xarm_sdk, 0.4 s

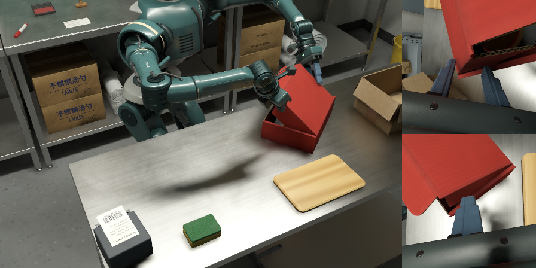R 529 -149 166, 24 50 -83, 90 -43 0, 0. L 575 125 121, 50 -53 -68, -54 42 -73, 41. Base. Camera 794 -1239 994, -35 67 -65, 89 46 0
right.set_servo_cartesian([528.7, -148.9, 166.3, -179.9, -33.4, 64.3])
right.set_gripper_position(0)
left.set_servo_cartesian([574.7, 124.7, 120.5, -133.2, -4.1, -132.4])
left.set_gripper_position(315)
base.move(0.0, 0.0, 0.0)

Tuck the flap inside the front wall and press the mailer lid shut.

right.set_servo_cartesian([482.7, -100.5, 213.9, -180.5, -34.9, 54.9])
left.set_servo_cartesian([571.6, 125.5, 110.9, -131.2, -2.2, -132.6])
left.set_gripper_position(310)
